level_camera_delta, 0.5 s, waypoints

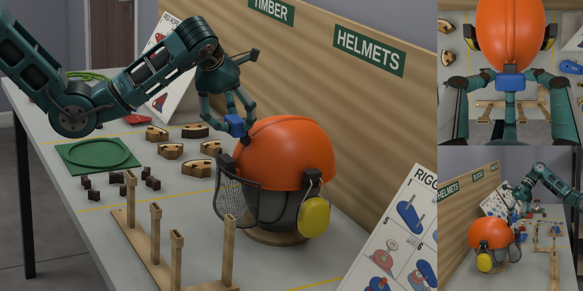R 53 526 1362, 32 93 15, -6 18 -98, 43, tips 0 -36 152, 32 18 152, -14 8 150. Base. Camera 806, 2 39 92, 100 -5 0

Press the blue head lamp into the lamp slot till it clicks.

R500507500500500500485t500535484i461474475m523486484 B500500500
